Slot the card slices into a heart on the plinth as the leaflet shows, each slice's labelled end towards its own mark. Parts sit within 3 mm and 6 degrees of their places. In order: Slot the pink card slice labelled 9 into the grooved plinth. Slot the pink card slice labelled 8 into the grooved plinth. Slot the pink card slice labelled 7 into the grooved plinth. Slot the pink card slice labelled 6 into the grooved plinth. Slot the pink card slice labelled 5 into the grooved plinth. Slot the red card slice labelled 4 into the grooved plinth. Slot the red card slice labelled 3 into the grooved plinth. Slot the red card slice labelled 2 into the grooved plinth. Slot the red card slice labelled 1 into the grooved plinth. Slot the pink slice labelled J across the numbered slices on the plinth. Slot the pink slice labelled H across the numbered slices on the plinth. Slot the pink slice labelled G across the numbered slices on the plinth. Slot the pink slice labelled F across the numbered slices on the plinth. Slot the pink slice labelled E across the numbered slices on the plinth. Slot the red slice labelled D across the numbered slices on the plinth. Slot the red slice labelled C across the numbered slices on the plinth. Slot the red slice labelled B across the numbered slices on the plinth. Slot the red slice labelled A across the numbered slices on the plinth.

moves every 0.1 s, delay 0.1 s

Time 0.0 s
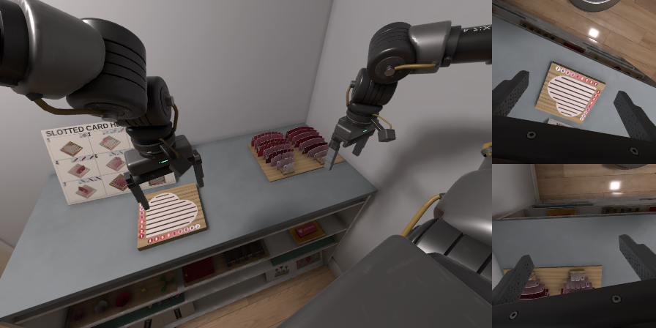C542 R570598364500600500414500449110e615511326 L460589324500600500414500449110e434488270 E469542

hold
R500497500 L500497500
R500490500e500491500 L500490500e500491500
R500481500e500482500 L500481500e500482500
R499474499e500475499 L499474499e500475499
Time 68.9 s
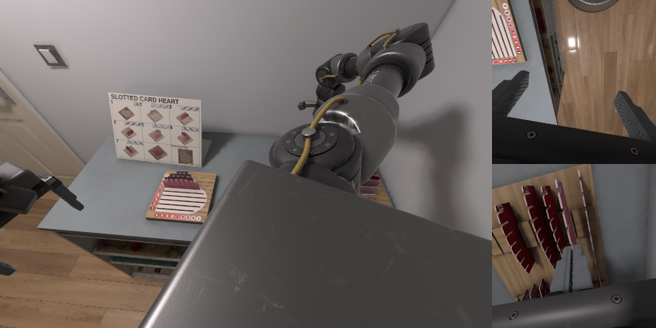C548 R574649418500600500509500600001e582544366 L413587287500600500459500409110e417489226 E434549

R500523500
R500512500
R500504499
R500500499500500500500
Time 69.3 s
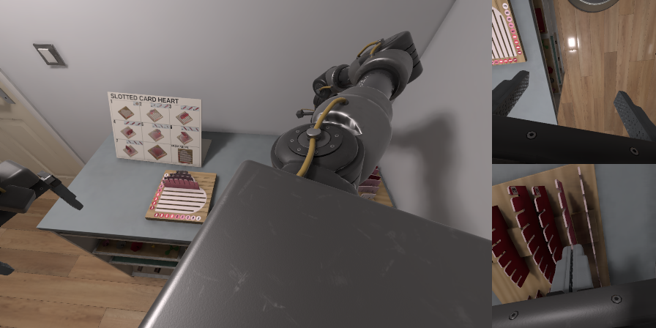C549 R573657418500600500509500600001e579549368 L413586287500600500458500409110e417489226 E434549

hold
hold
R500501500
R500503500
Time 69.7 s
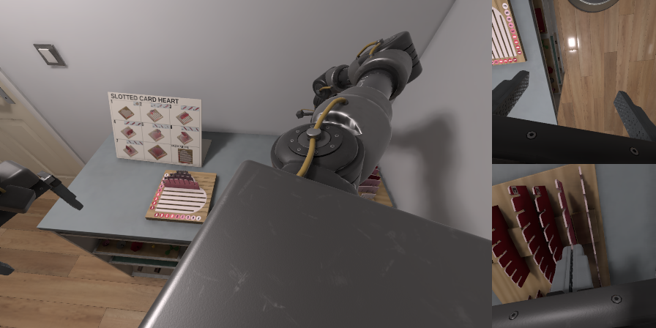C548 R574657418500600500509500600001e579549369 L413586287500600500459500409110e417489226 E434549

R500505499
R500506499
R500506499
R500506500
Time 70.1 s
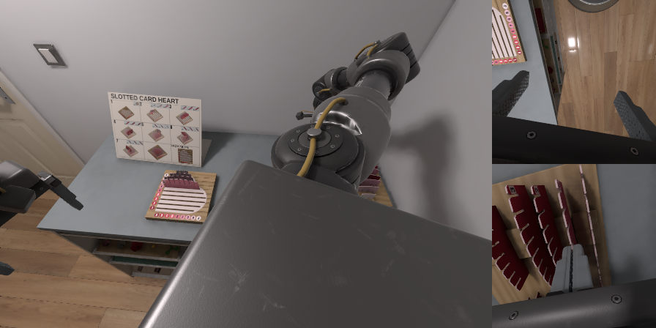C548 R574660418500600500509500600001e579550369 L413586287500600500459500409110e417489226 E434549

R500506500
R500506500
R500506500
R500506499
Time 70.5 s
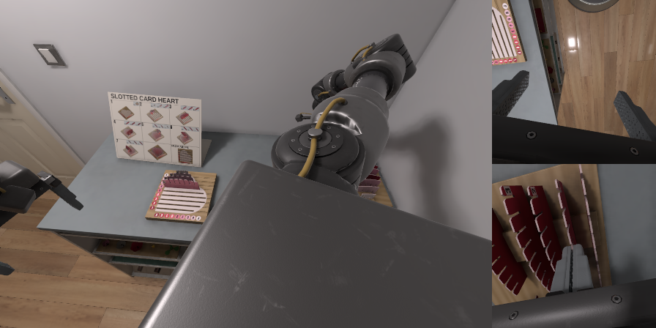C548 R574662418500600500509500600001e577551370 L413586287500600500458500409110e417489226 E434549

R499506499
R498507500
R499500501
R499500501
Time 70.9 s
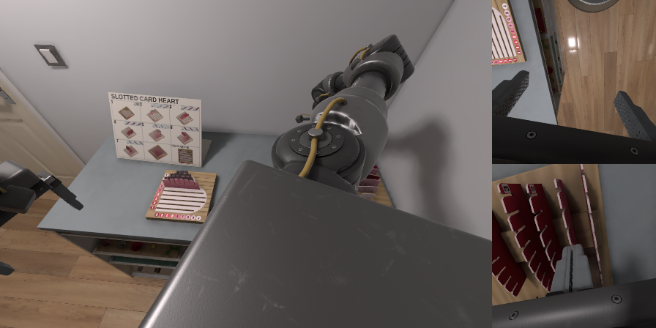C548 R574663418500600500509500600001e577551371 L413586287500600500459500409110e417489227 E434549

hold
hold
hold
hold
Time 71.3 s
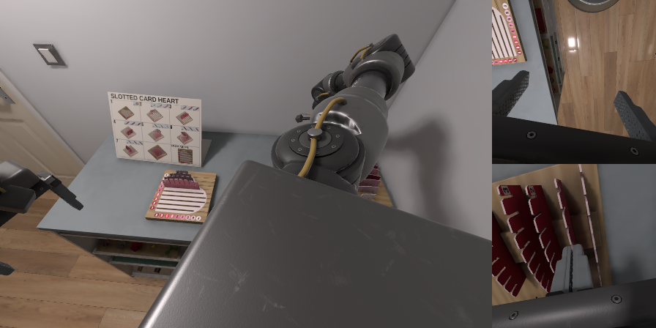C548 R574663418500600500509500600001e577551370 L413586287500600500458500409110e417489226 E434549

R499501500
R499503500
R499505500
R500500500
hold
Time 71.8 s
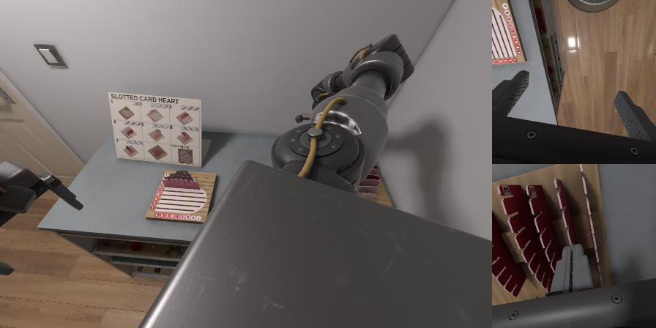C548 R574663418500600500509500600001e577551371 L413586287500600500459500409110e417489227 E434549

R500500501
hold
hold
hold
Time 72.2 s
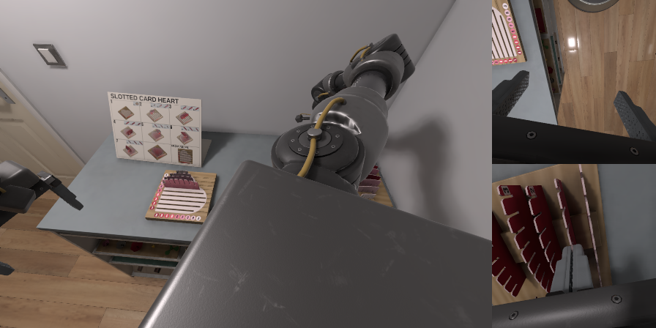C549 R574663418500600500509500600001e577551370 L413586287500600500458500409110e417489226 E434549

R500500500500500500512
R500500500
hold
hold
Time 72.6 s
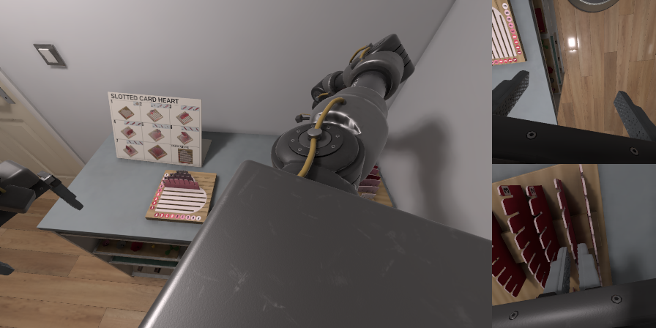C548 R574663418500600500509500600013e577551370 L413586287500600500458500409110e417489226 E434549

R500500499
R499502500
R499505500
hold
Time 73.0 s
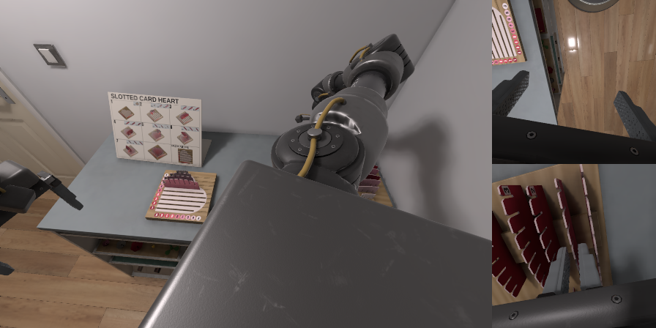C548 R574663418500600500509500600013e577551371 L413586287500600500459500409110e417489226 E434549

R500502500
hold
R500500500501500500487
R500499500
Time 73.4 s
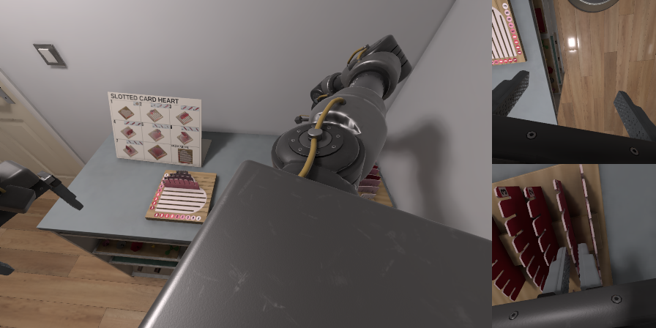C549 R573664418500600500509500600013e576552371 L413586287500600500459500409110e417489226 E434549

hold
hold
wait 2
R500498500
R500495500
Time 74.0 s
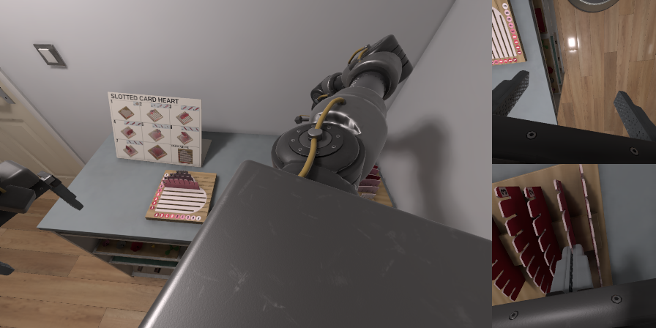C548 R573664418500600500509500600001e576552371 L413586287500600500459500409110e417489226 E434549

R500491500
R500488500
R500482499
R500473499
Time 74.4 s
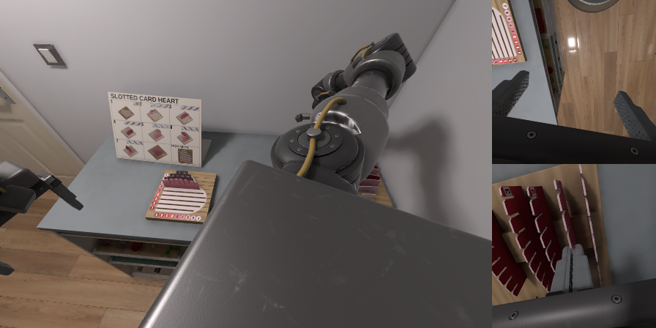C548 R573661418500600500509500600001e578550370 L413586287500600500459500409110e417489226 E434549

R499458499
R494449498e514480487
R474457490e510485490
R451472482e505494495
